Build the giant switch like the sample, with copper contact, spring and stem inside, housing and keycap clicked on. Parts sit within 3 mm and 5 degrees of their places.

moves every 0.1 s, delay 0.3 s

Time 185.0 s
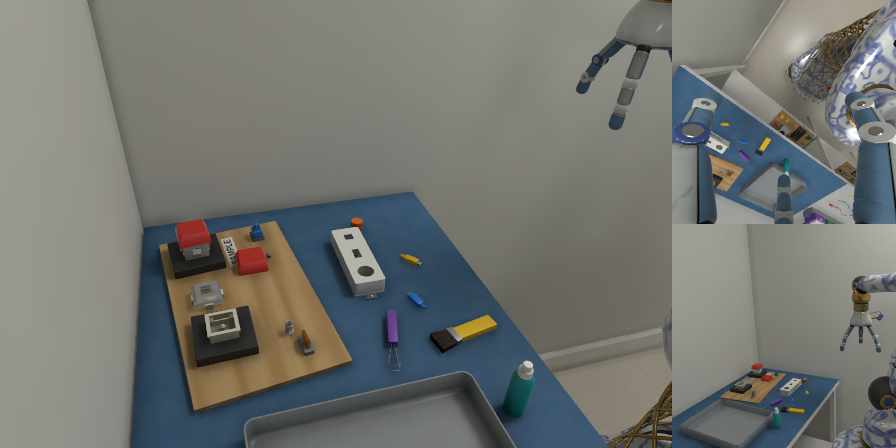C534 R613575444499600501545501411142t500418647i571541647m429541647e688515412

hold
R500497500
R500491500e500491500
R500484500e500482500
R500477500e500477500
R500473500e500478500
R500474500e500479500
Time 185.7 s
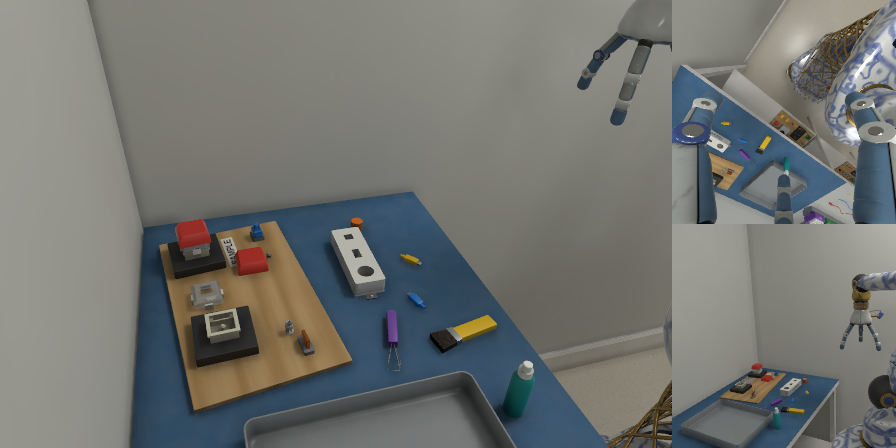C534 R613572444499600501545501411142t500418647i571541647m429541647e688514412

R500478500e500479500
R500479500e500479500
R500480500e500479500
R500481500e500479500
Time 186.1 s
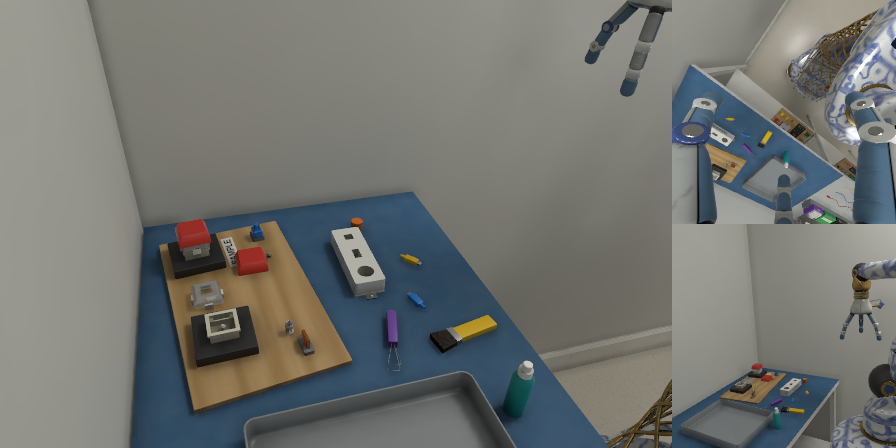C534 R613561444499600501545501411142t500418647i571541647m429541647e688504412

R500485500e500479500
Re500487500
hold
hold
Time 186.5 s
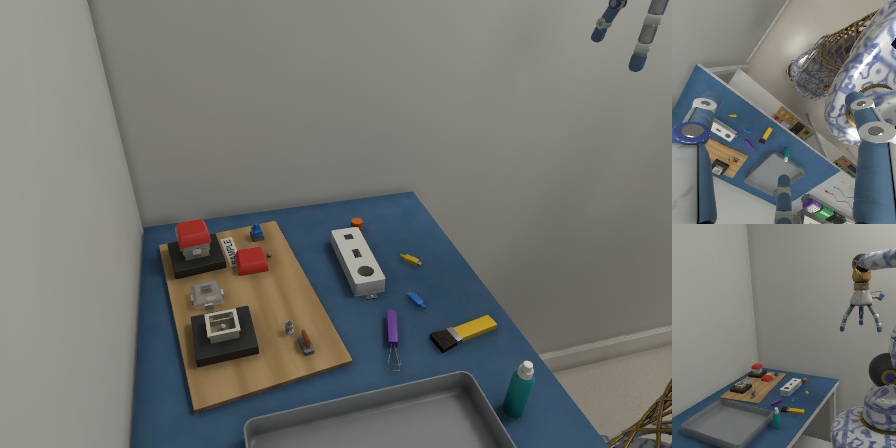C534 R613552444499600501545501411142t500418647i571541647m429541647e688493412

hold
hold
hold
B504495500
B510487500
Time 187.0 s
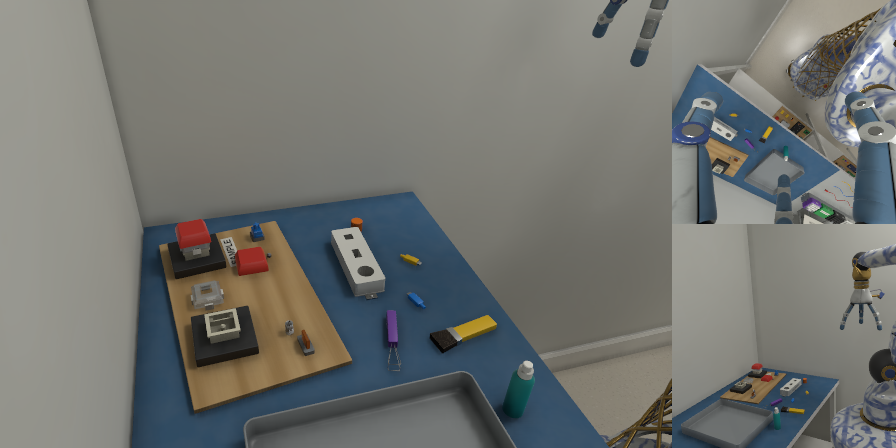C534 R613552444499600501545501411142t500418647i571541647m429541647e688492412

R497500501 B518476500
B526467500
B532459500
B536454501
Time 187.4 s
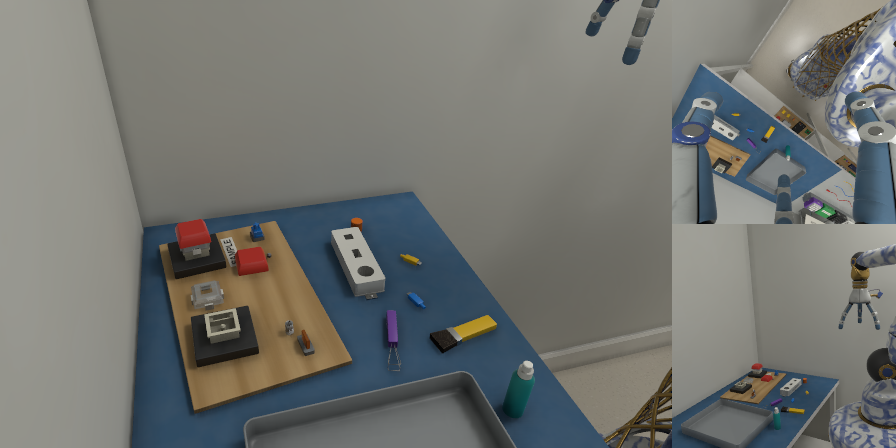C534 R608552447499600501545501411142t500418647i571541647m429541647e682492415

B538451501
B540449500
B539449500
B537453500
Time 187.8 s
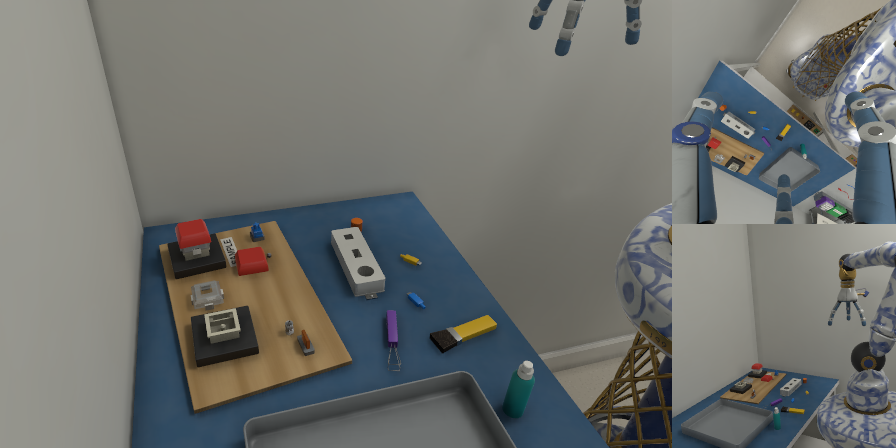C534 R588552456499600501545501411142t500418647i571541647m429541647e666492422

B532459500
B526467500
B519476501
B511486501
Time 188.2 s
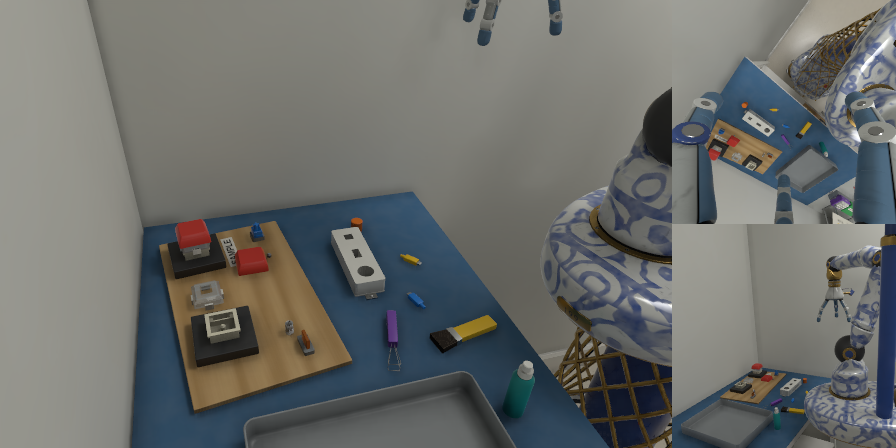C534 R562552468500600501545501411142t500418647i571541647m429541647e637492435

hold
hold
hold
hold
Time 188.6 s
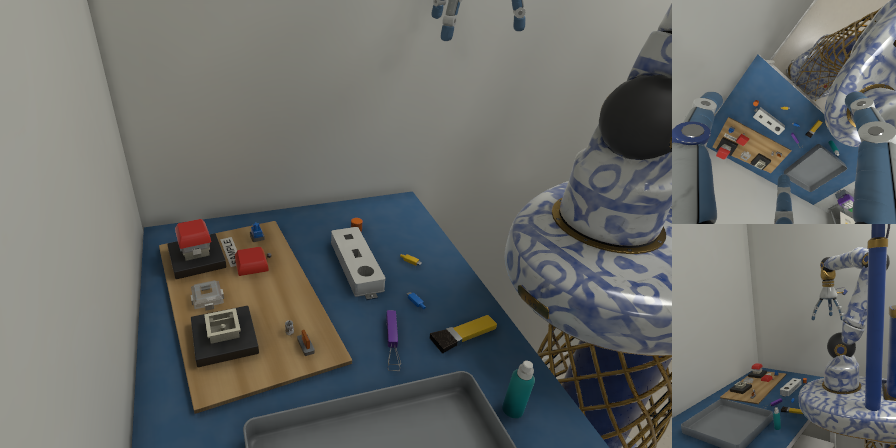C534 R554552472500600501545501411142t500418647i571541647m429541647e630492439

R496503496500503500500t500502500i498499500m502499500
R493506490500506500500t500508500i493496500m507496500
R486511482500510500500t500512500i490494500m510494500
R481515475500513500500t500511500i491495500m509495500
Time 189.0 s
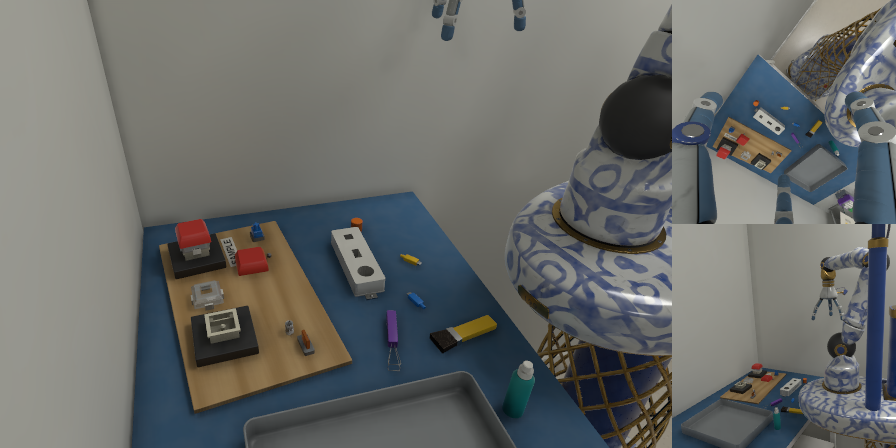C534 R554552471499600501544501410142t500419647i570540647m430541647e629492439

R477518470500515500500t500508500i491495500m509495500
R475520469500516500500t500506500i491495500m509495500
R475521468500516501500t500505500i491495500m509495500
R475521468499516501500t500506500i491495500m509495500
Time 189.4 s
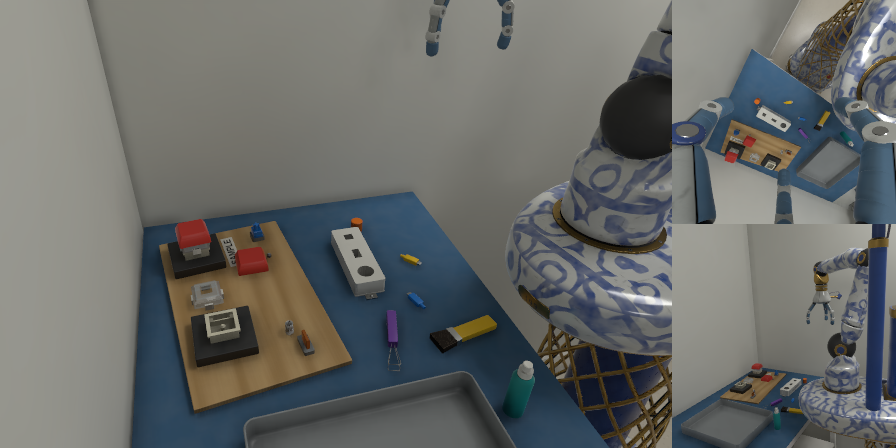C534 R548557463500600501530501405122t500431647i560534647m440534647e625490436

R476521468499516501500t500507500i491495500m509495500
R475522468500516500500t500507500i491494500m509494500
R475522468500516501500t500508500i490494500m510494500
R476522469500516501500t500508500i490494500m510494500
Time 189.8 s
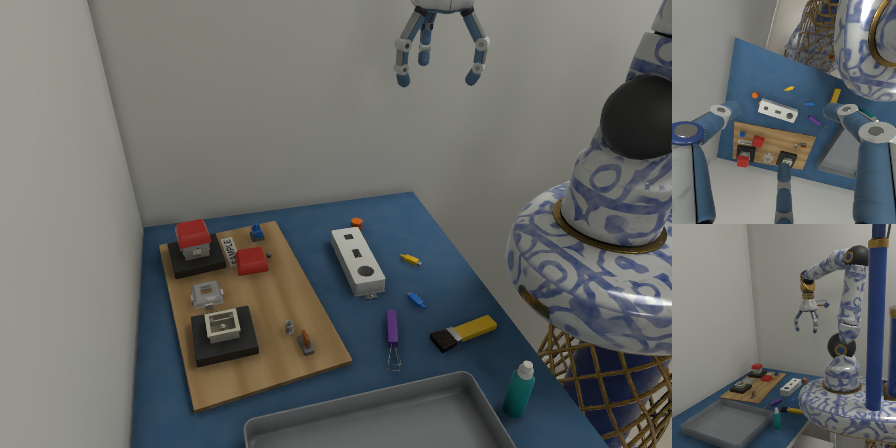C534 R536568447500600501504501400097t500440647i547527647m453527647e613487428

R476523469499516501500t500508500i489494500m511494500
R476524469499516501500t500508500i489494500m511494500
R475524469500516501500t500511499i489494499m511494499
R476523470500516501500t500512499i495497499m505497499
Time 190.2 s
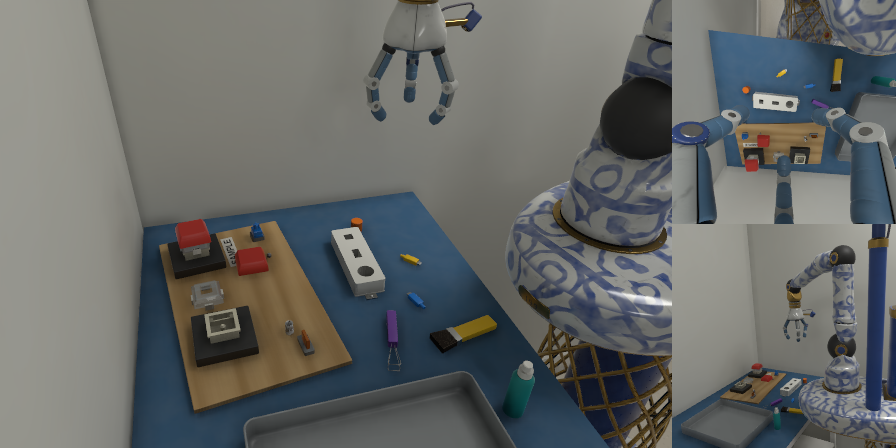C534 R527576436500600501483501401075t500449647i537521647m463521647e604486423

R476524470500516501500t500512500i495497500m505497500
R476525470499516501500t500512500
R477526470499516501500t500503499i494496498m506496498
R477526470500516501500t500513495i481489491m519489491
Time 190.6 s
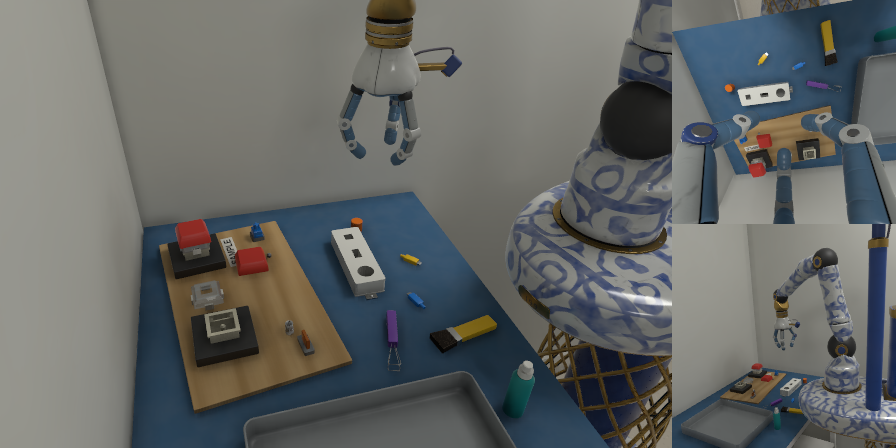C534 R516588421500600501457501410048t500464646i526515646m474515646e587488412

R477527471500516501500t500501500i499500500m501500500
R477528471500515501500t500509498i492496497m508495497
R477529472500515501500t500497503i510506504m490506504
R478529473499516501500
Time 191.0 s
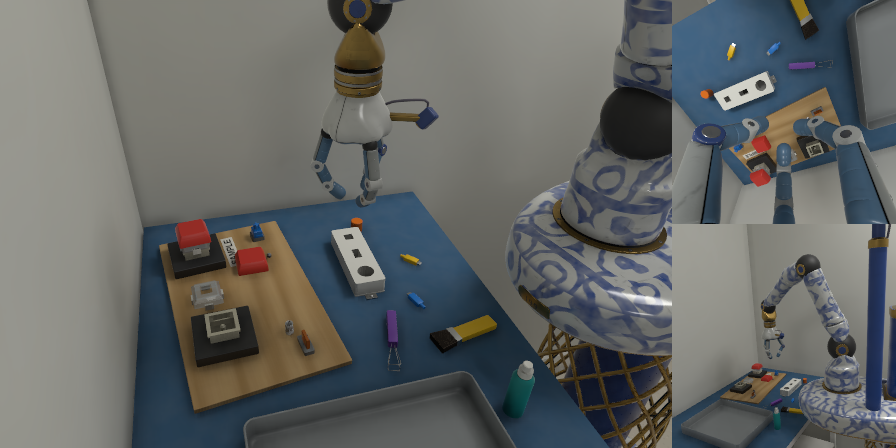C534 R508598410501600501440501420023t500475644i514508642m486508642e578492404

R479531474499516501500e476523475
R480533475500516501500
R481535477500516502500
R483536479499515502500
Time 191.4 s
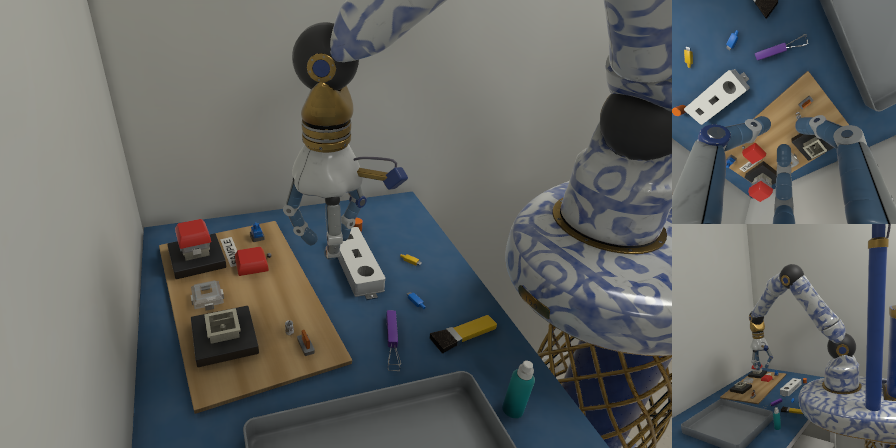C534 R497612397501600501421501439037t500473647i523513646m477513646e563503391

R488537484499511501500
R491536489500508501500
R495527494
R498515498
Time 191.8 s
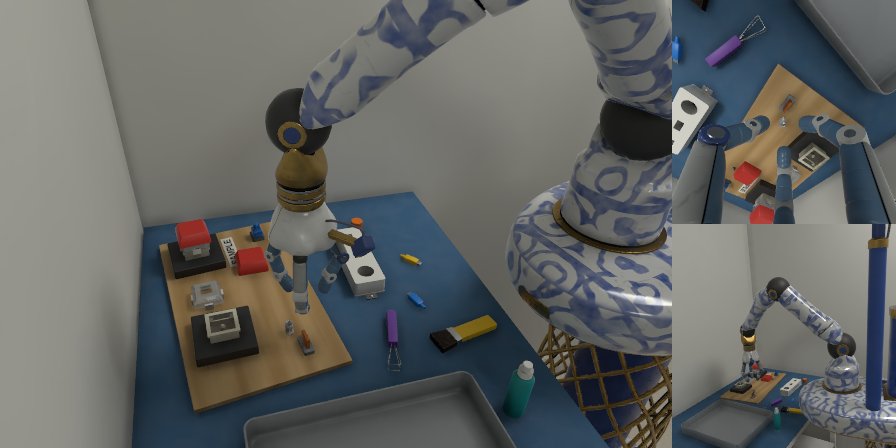C534 R491626389500600500411501455039t500473647i524514646m476514646e556512384

R499507500499500501500
R500504500
hold
hold
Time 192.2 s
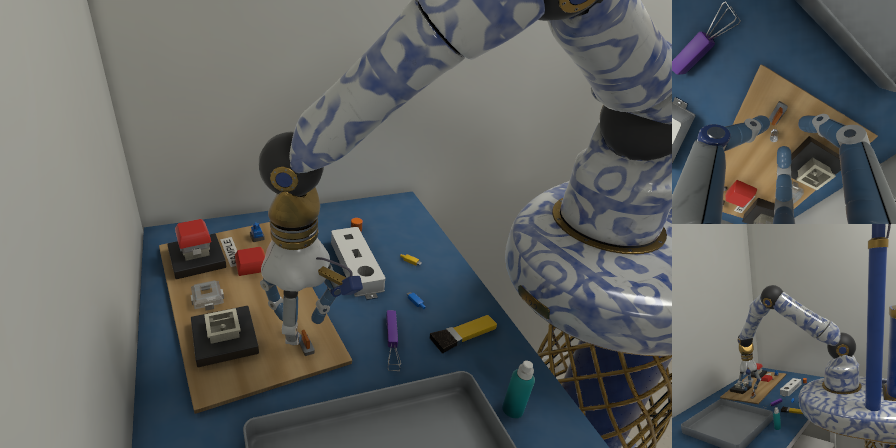C534 R489636386500600501408500460039t500473647i524514646m476514646e550519380

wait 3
R502501502500501500500t500506499i496498500m504498500
R504503504500502500500
R503508504500502500500t500505500i496498500m504498500
R502513502t500504500i496497500m504498500
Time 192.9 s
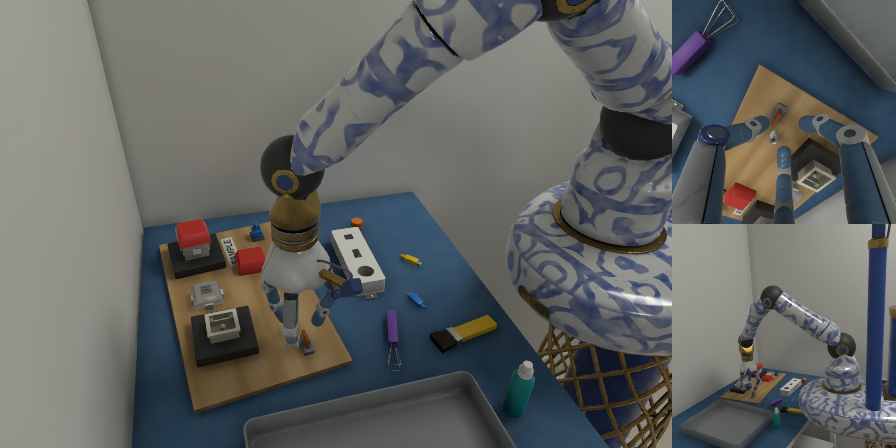C534 R489637386500600500408500460039t500473647i524514646m476514646e550519381

R501514501t500504500i496497500m504498500
R500512500t500505500i496497500m504497500
R500508500t500504500i496498500m504497500
R500504500t500504500i496498500m504497500
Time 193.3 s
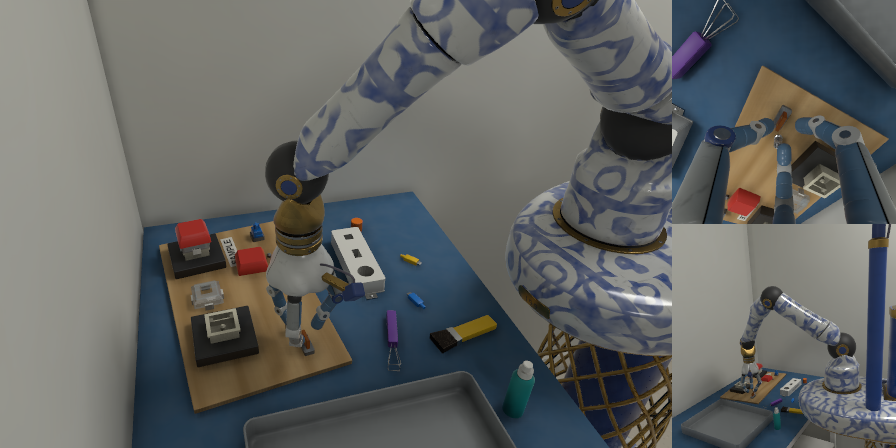C534 R491641388500600500407500462026t500480646i519511646m481511646e548521381

R500501500t500504500i496498500m504498500
Rt500504500i496498500m504498500
Rt500504500i496497500m504498500
Rt500505500i496497500m504497500
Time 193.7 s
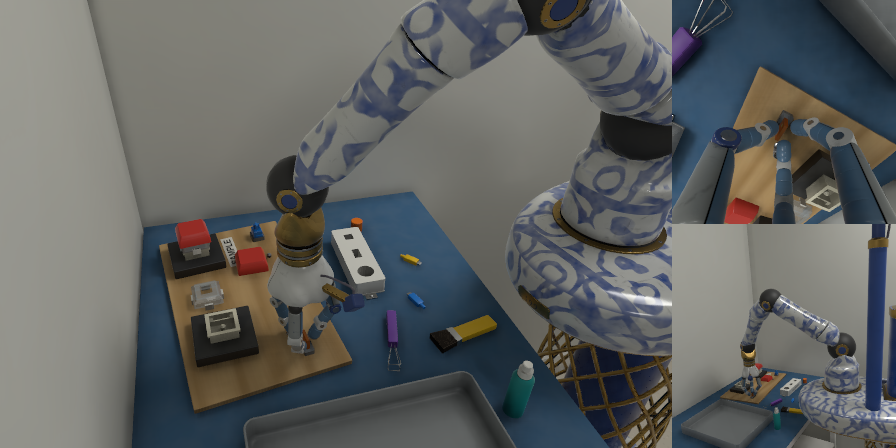C534 R490644388500600500407500462017t500485646i515509647m485508647e547523381

Rt500501499i499499499m501499499
Rt500505497i494496496m506496496
Rt500509495i490493493m510493493
Rt500511494i488492493m512492493
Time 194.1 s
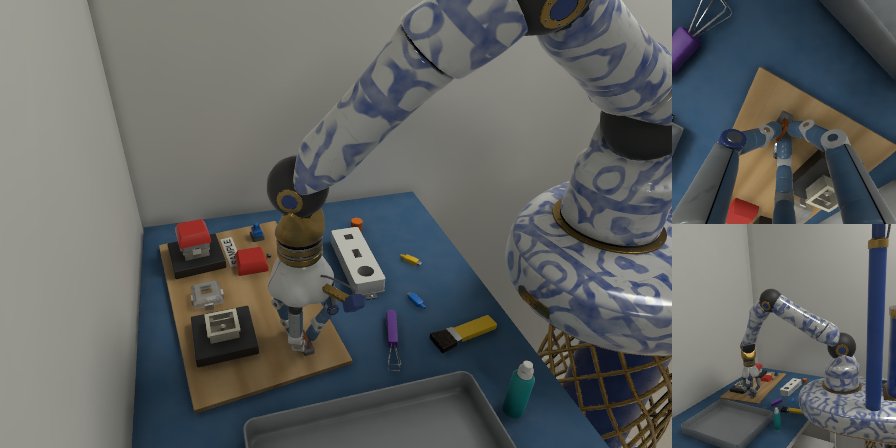C534 R490644388500600500407500462008t500489647i511507647m489507647e547523381

R500499500t500511494i492493495m508493495
R500494500t500512494
R500488500m506493495
R497480501500495500500t500511494i494493495
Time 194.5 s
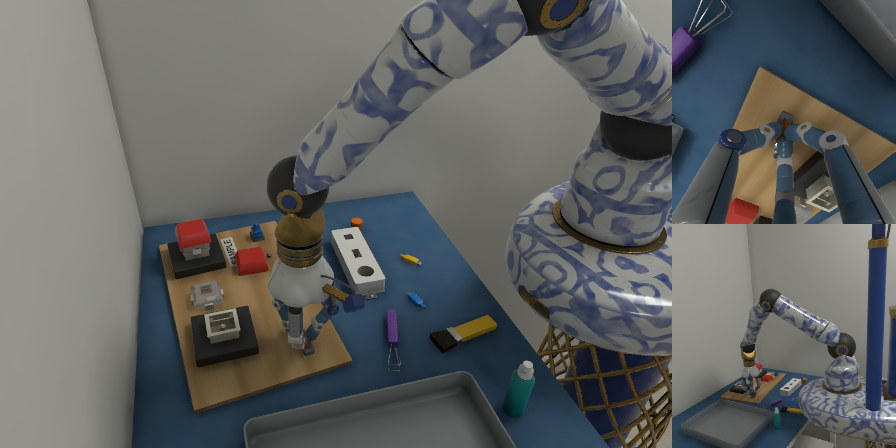C534 R491644388500600500407500462002t500489646i506505645m494505644e547523381

R494475501501488500500e508490502
R489474502501478500500i494492495m505492496e504491505
R484476502500471500500e499494510
R480480504500468500500
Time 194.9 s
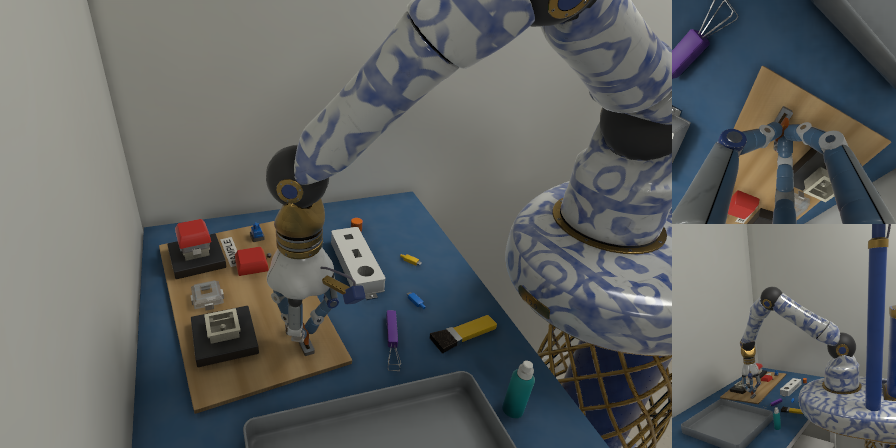C534 R490638388499600500409500457002t500489646i506505644m494505644e550519382

R478483505501466500500
R476485504501466500500i495492496m505492496
R474487504500466500500
R472491505500466500500
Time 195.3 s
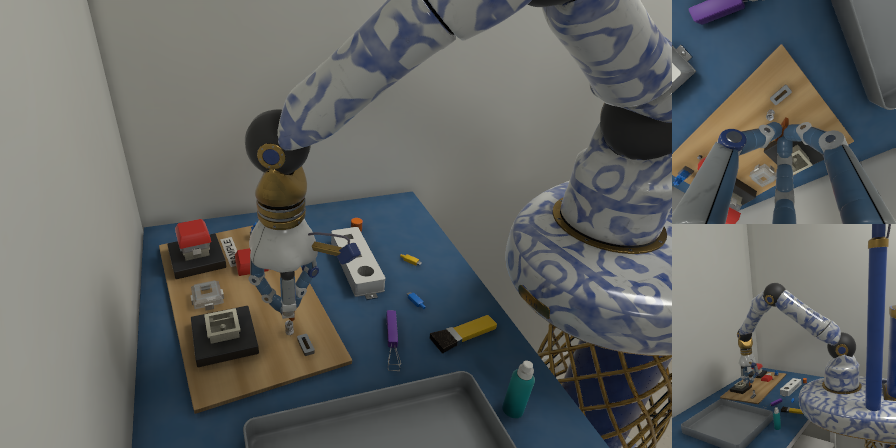C534 R483628389499600501435500424002t500489646i506505644m494505644e548517387

R472495506501466500500t500512494i496492496m504491496
R472501505501466500500
R473507504500467500500
R478515504500472500500t500511494i491494494m509494494
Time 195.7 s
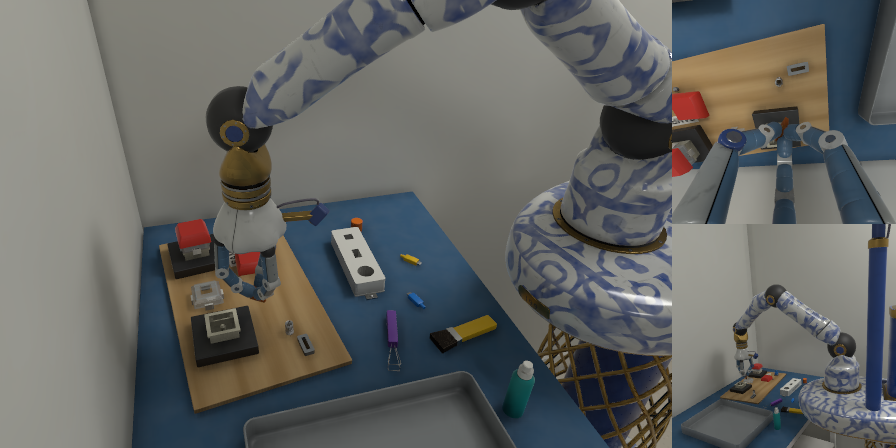C534 R471623391499600501480501402002t500489646i507505644m494505644e542522393

R484520503500479500500
R491519502500488501500
R497514501500495501500
R500508500
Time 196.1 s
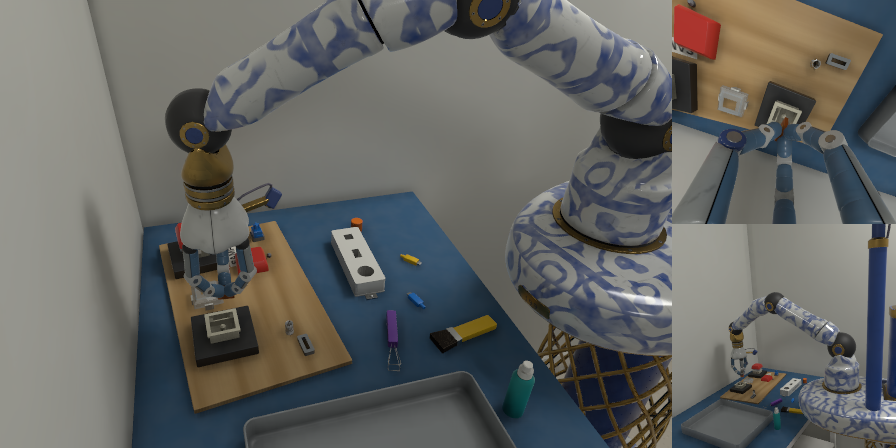C534 R461627393499600502524502403002t500489646i506505644m494505644e534531397

R500504500
hold
hold
hold
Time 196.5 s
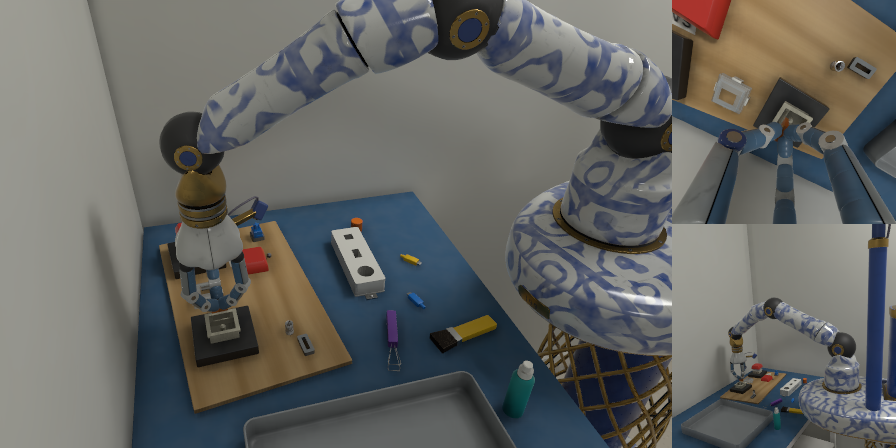C534 R459633393499600502532503405002t500489646i506505644m494505644e533534398

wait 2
R500502500501500501500
R500505501502499501500
R501507501
R501508501501500501500
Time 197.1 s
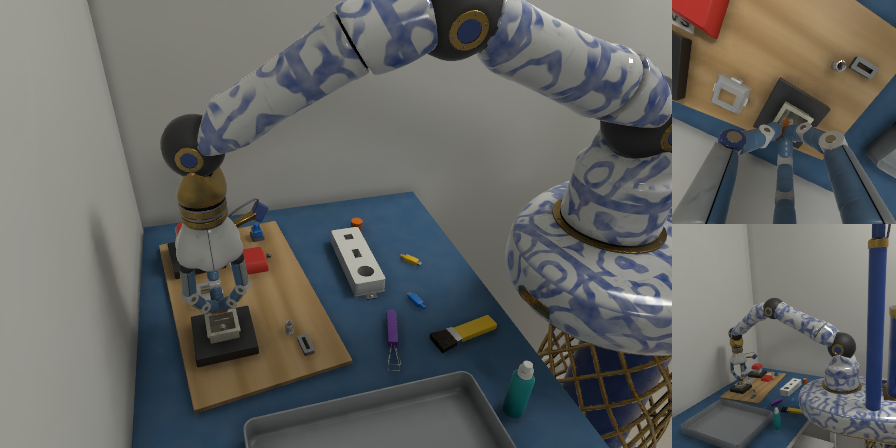C534 R459633393498600503532503405002t500489646i506505644m494505644e533534397

R501507501e500503495
R500506501
R500504500
R500503500
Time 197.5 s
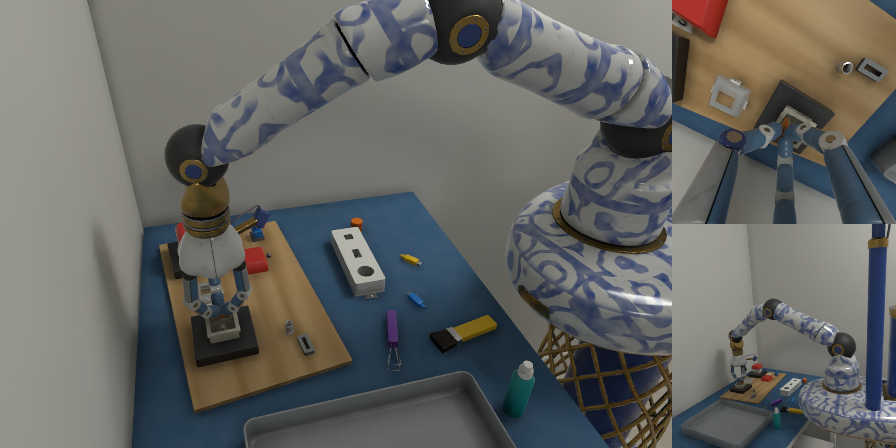C534 R459636394497600504532505405002t500489646i506505644m494505644e533535396

hold
hold
hold
hold
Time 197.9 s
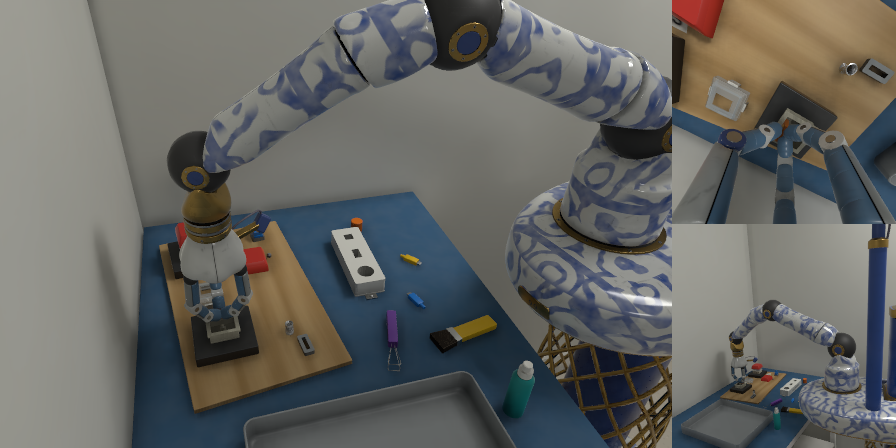C534 R459638394497600504532505405002t500489646i506505644m494505644e533536396

hold
R500499500t500508496i494495496m506495496
Rt500498498i503501499m496500499
R500499500t500487500i514507502m485507502
Rt500484501i518509503m482509503
Rt500486501i516508502m485508502
R500499500t500494501i508504501
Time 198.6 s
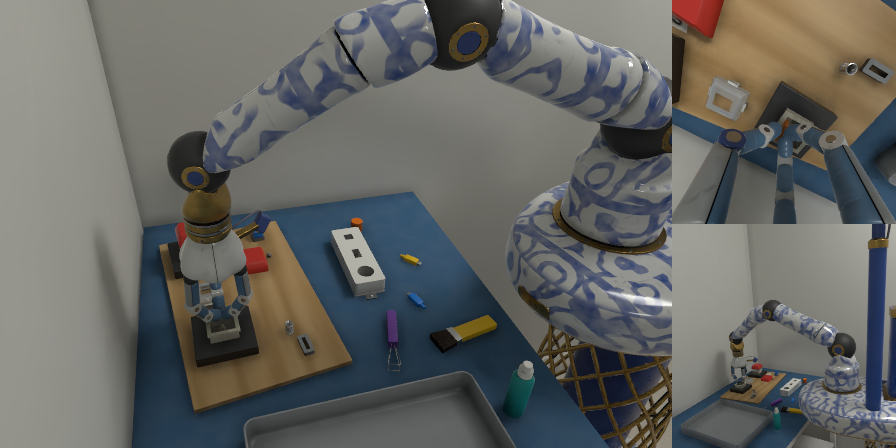C534 R459638394497600504532505405006t500487646i507506644m492506644e533536396

R500498500t500498500i504502500m497502500
R500497500
R500495500
R503492500500501500500
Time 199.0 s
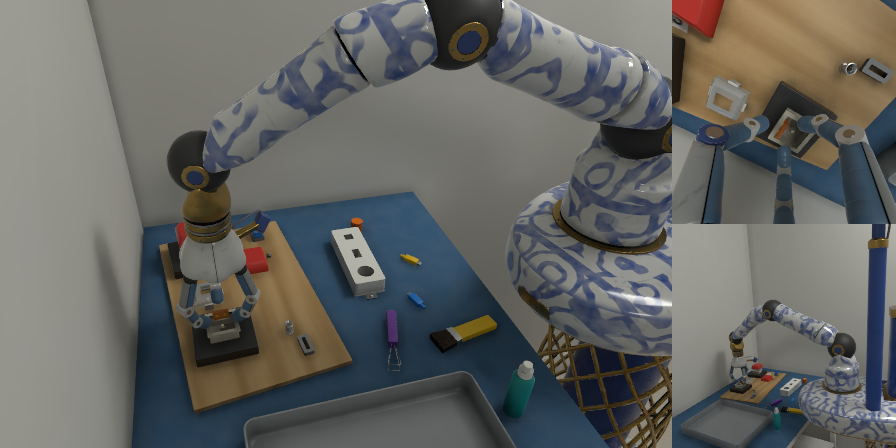C534 R459637394497600504532505405041t500471647i524514646m476514646e533536396

R513487501499505499500
R526485502499510499500i499500500
R539489503498516499500
R548496503497520499500
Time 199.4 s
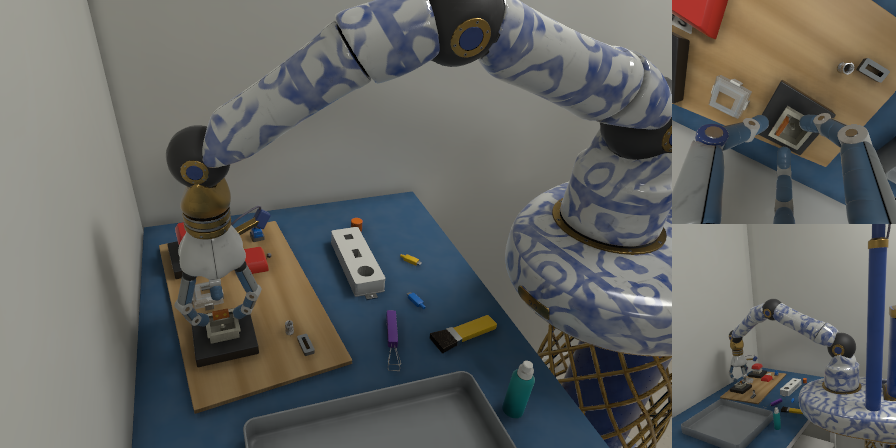C534 R460635394497600504531505405042t500471647i525515646m475514646e535532396

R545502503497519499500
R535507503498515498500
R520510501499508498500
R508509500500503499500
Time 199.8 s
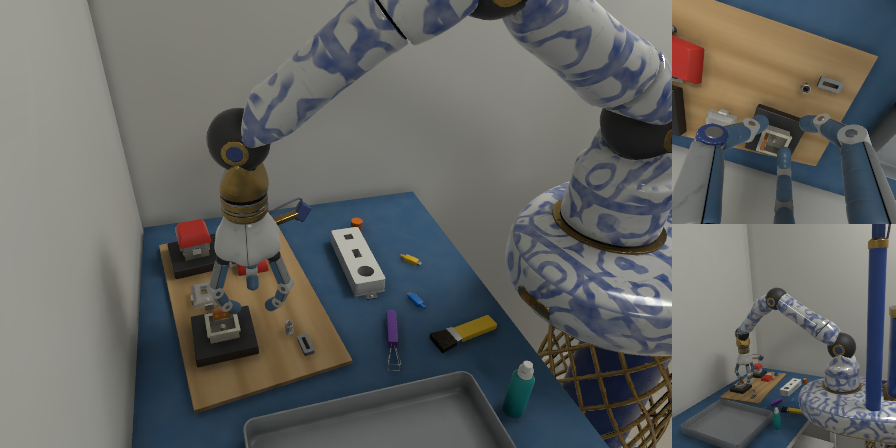C534 R477631395498600501508501400041t500471647i524515646m475515646e544518396

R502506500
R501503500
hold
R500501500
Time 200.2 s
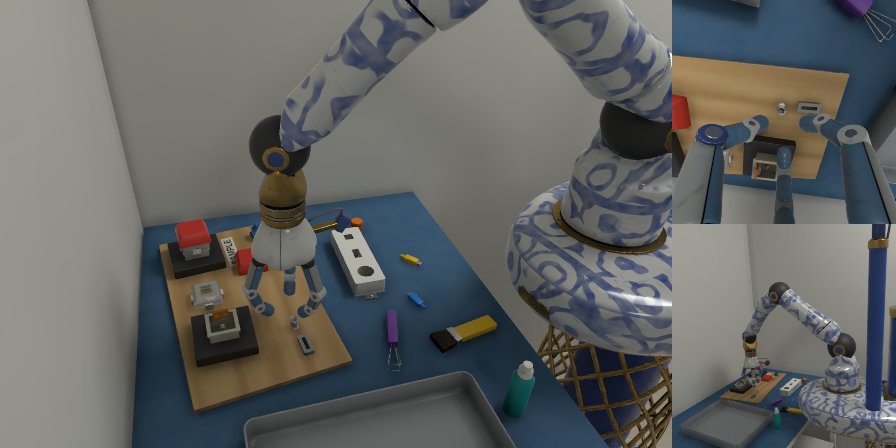C534 R485635395499600500497500400041t500471647i524515646m475515646e545517395

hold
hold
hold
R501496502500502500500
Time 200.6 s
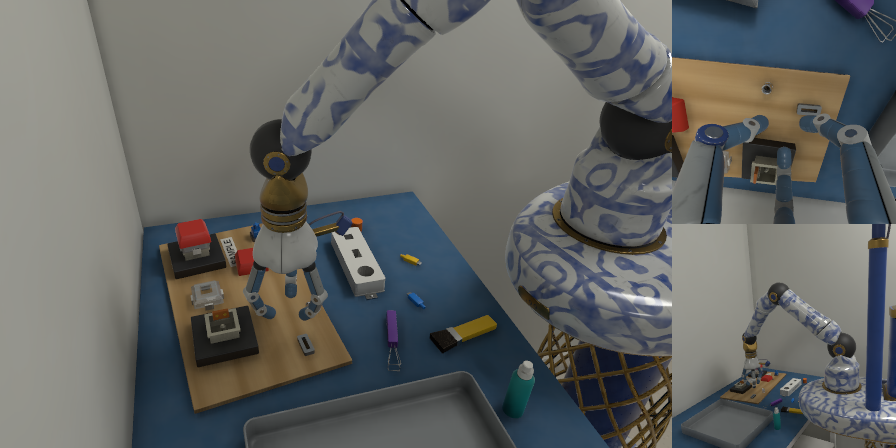C534 R485636395499600500497500400041t500471647i524515646m475515646e545517395

R504492506500505500500
R510492514500508500500
R515495521500510500500
R515499522500510500500e506491505
R513503518500508499500
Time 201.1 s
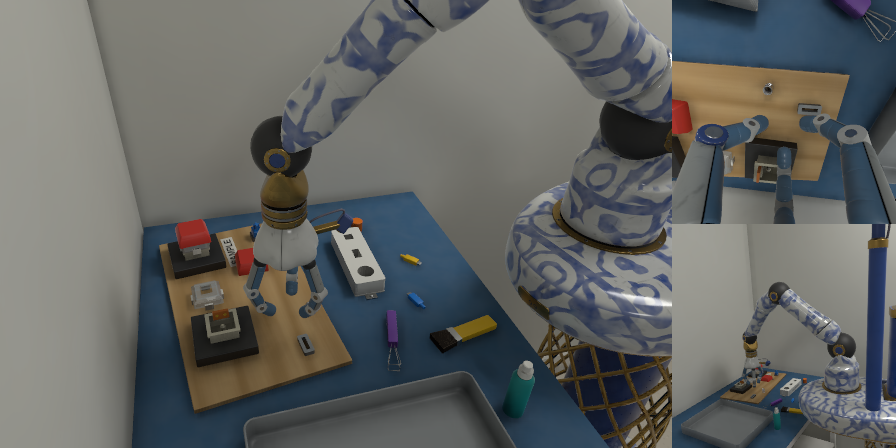C534 R486634397499600500492500400041t500471647i524515646m475515646e546515396

R507505510
R503506505
R501505501
R500503500
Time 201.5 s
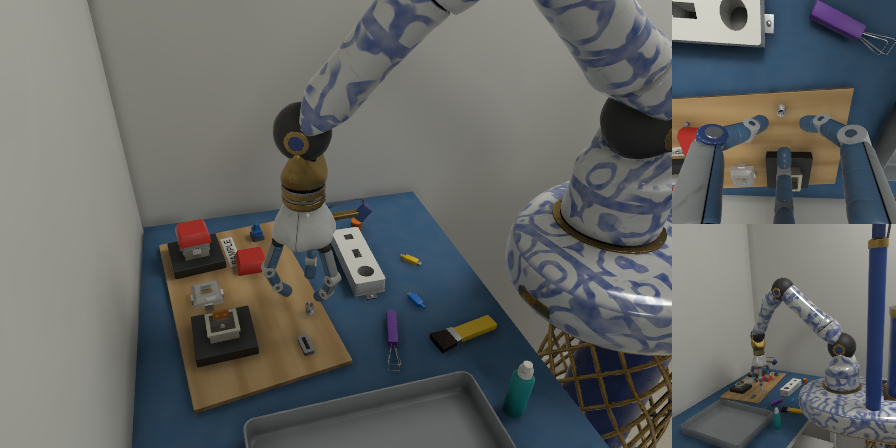C534 R491634405499600500480500402041t500471647i524515646m475515646e548513398

hold
hold
hold
hold
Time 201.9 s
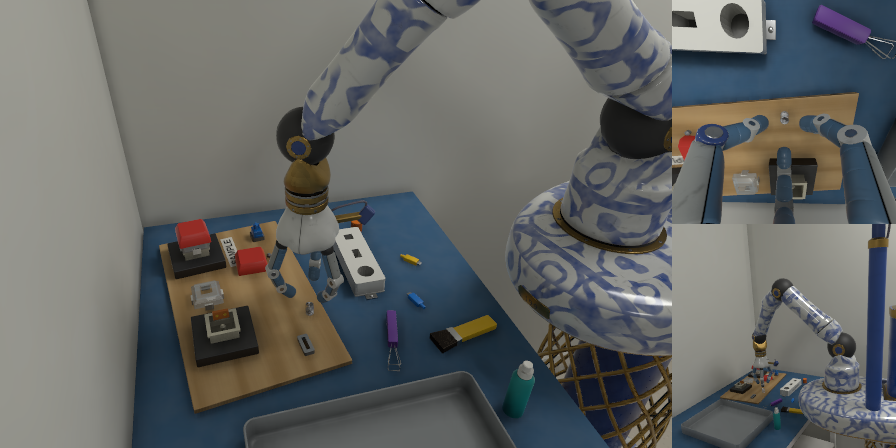C534 R492636406500600500480500402041t500471647i524515646m475515646e547514399

hold
R500506500t500505500i496497500m504498500
R501512500
R501515500t500505500m504498500
R501514500500500501500t500505500i496498500m504497500
R500512499t500505500i496498500m504497500
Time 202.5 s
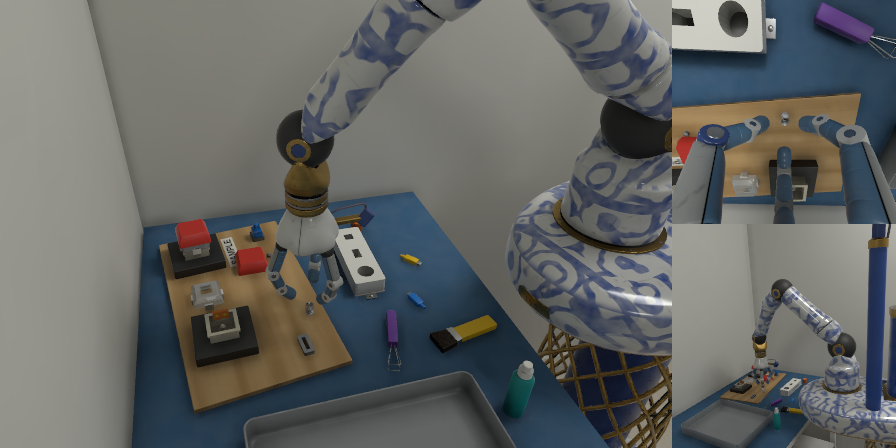C534 R492638406500600500480500402035t500475647i522513646m478513646e546515399

R500509500t500505500i496498500m504497500
R500506500t500505500i496498500m504498500
Rt500505500i496498500m504498500
R501502500t500505500i496498500m504498500
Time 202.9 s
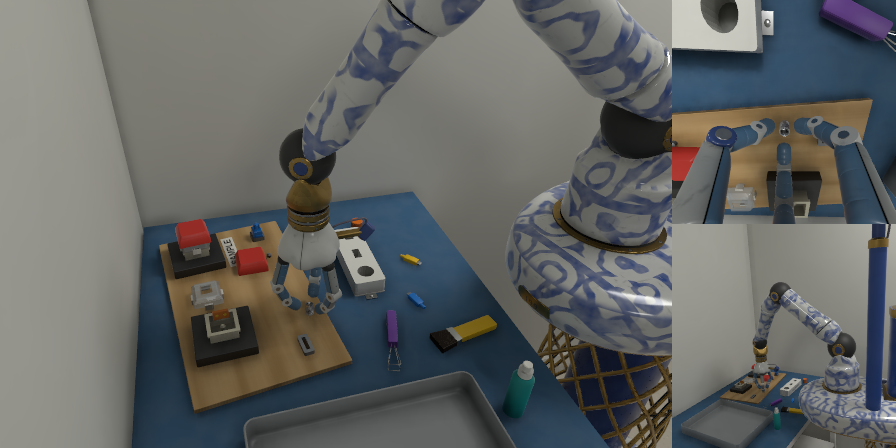C534 R492644406499600500480500402024t500481647i518510646m482510646e543518399

R500501500t500505500i496497500m504498500
Rt500505500i496497500m504498500
Rt500505500i496497500m504497500
Rt500501499i499499499m501499499
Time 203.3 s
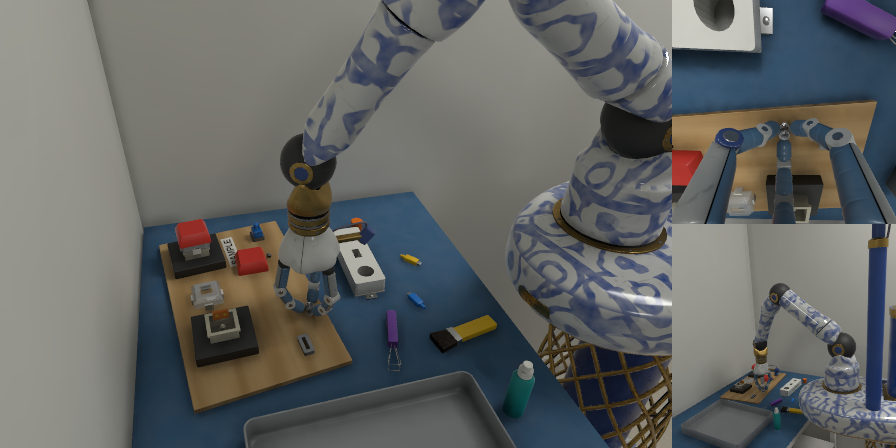C534 R492645406499600500480500402013t500487647i513508647m487508647e543518399

Rt500504498i495497497m505497497
Rt500506496i493496495m508496495
Rt500506497i493496496m507496496
R500499500
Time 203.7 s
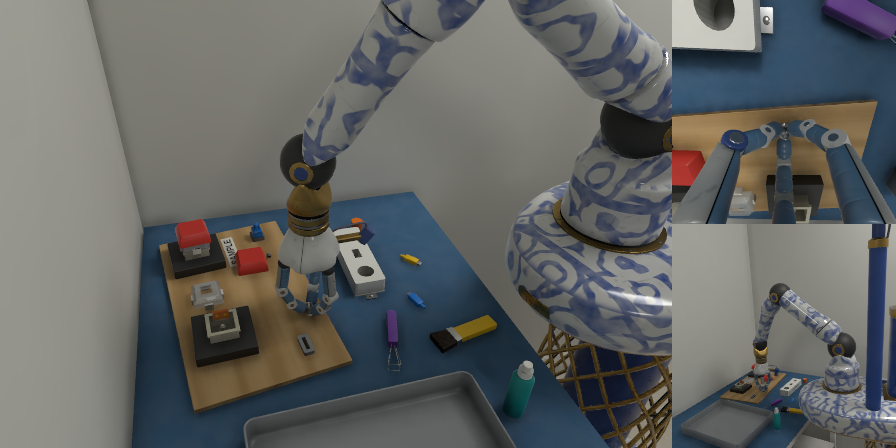C534 R492645406499600500480500402010t500489647i512507647m488507647e543518399

R500494500
R499487500500501500500
R493477497500504500500
R485470493500509500500
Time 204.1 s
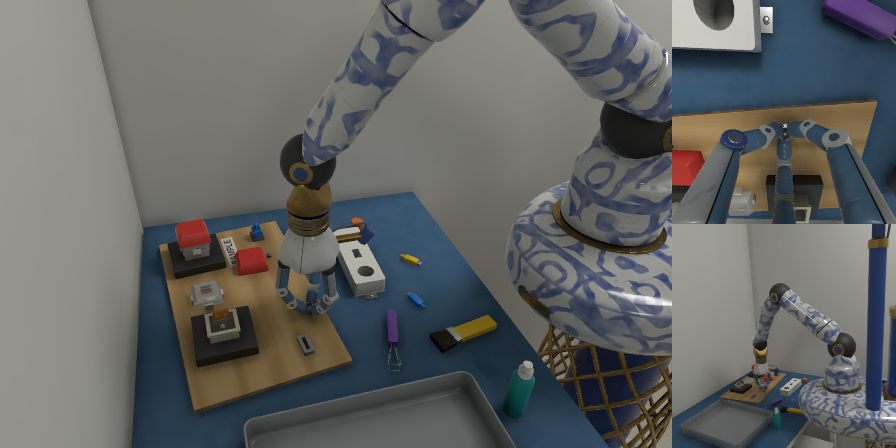C534 R492644406499600500480500402009t500490646i511506646m489507646e543518399

R472469487499515501500
R460473483498520501500
R453481479498522501500e488520485
R451489478498522501500e484528484
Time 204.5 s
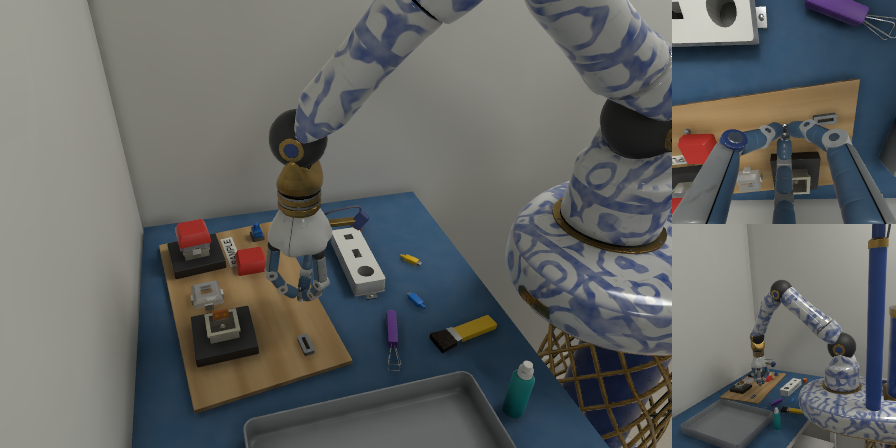C534 R486632403498600500467499406009t500490646i511506646m489507646e546515397

R457500479498519502500
R466509484498515502500
R479513491499509501500
R491512497
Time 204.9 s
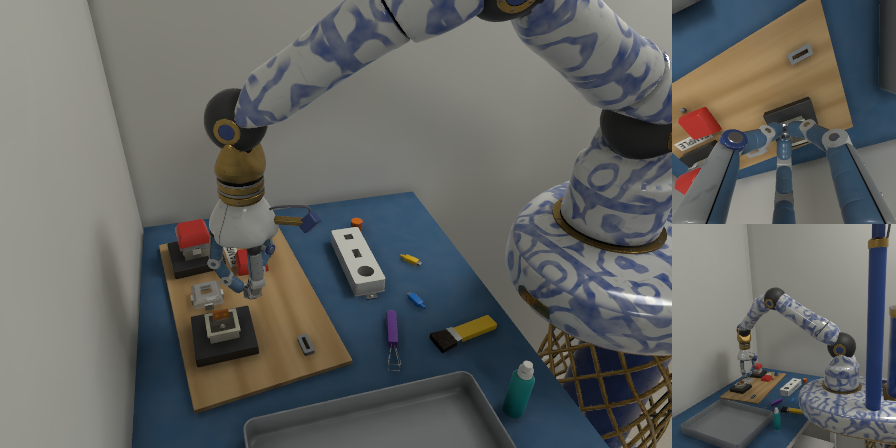C534 R466627394497600498440496420009t500490646i511506646m489507646e540526391

R498508500500501501500
R500504500
R500502500
hold
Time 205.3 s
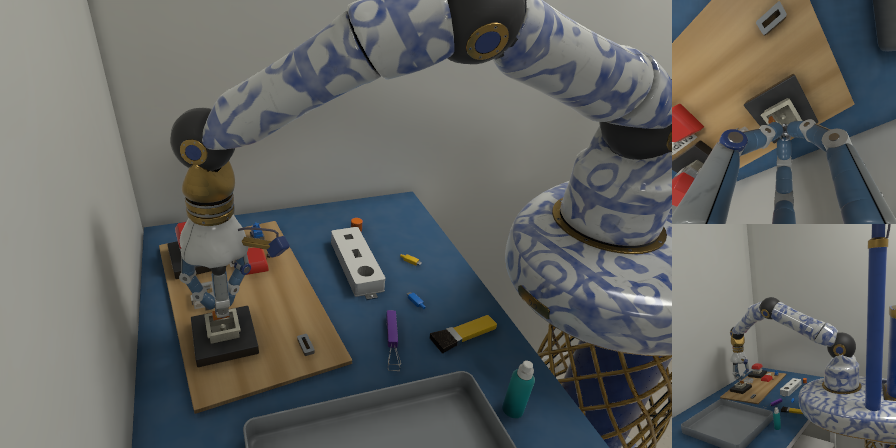C534 R461632391496600497434496425009t500490646i511506646m489507646e536532390

hold
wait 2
R500503501
R500506501
R500508501
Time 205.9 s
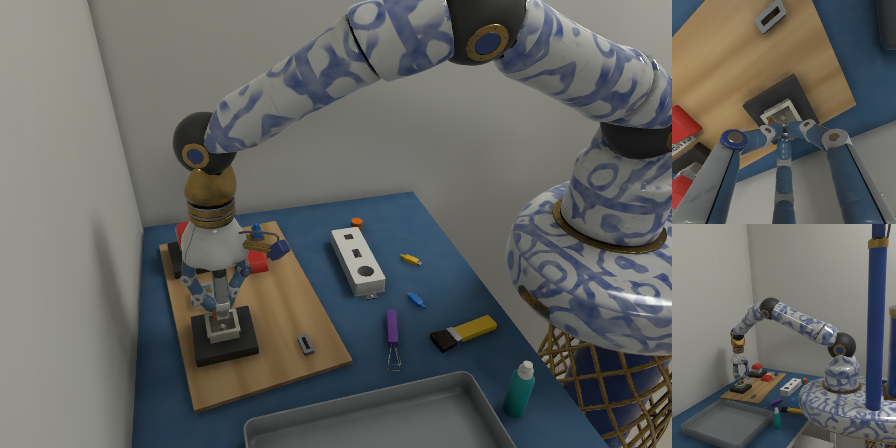C534 R461632391496600497433495426009t500490646i511506646m489507646e536533390

R500509501
R500509501
R500507500
R500505500
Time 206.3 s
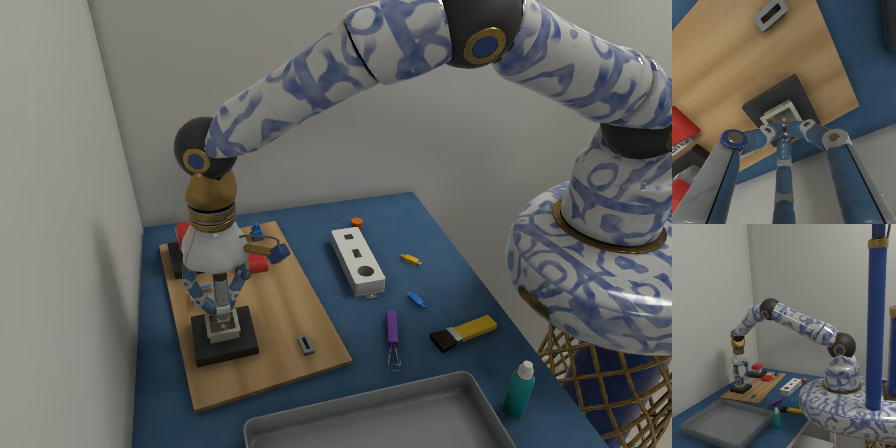C534 R461635392495600497433495426009t500490646i511506646m489507646e535534390

R500504500
hold
Ri493497497m504495497
hold
